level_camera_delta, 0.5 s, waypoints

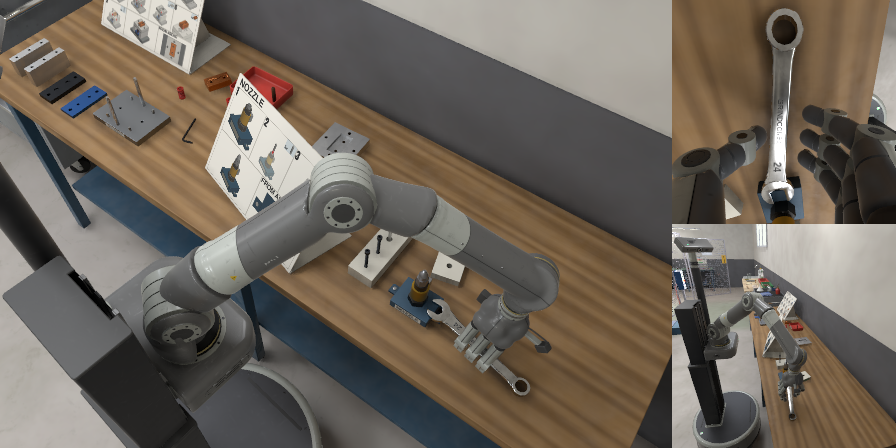R 334 1180 527, -10 99 1, -73 -6 -69, 38, tips 0 -32 176, 30 29 178, 0 29 178, -30 29 178. Base. Camera 1237, 1 81 58, 100 -1 0

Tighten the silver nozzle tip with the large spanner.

R501528501500500500499i500500500m500500500r500500500 B500500500
